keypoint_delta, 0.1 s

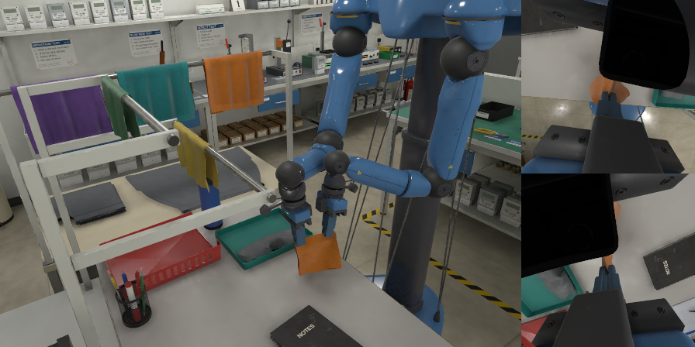R 81 690 921, 11 99 -2, 40 -7 -91, 4. L 172 690 959, -11 99 -13, -40 7 91, 2. Base. Camera 834, -2 45 89, 100 5 0

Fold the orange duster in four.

R489491518506500479498498486 L494491504504500486496498493 B500500500
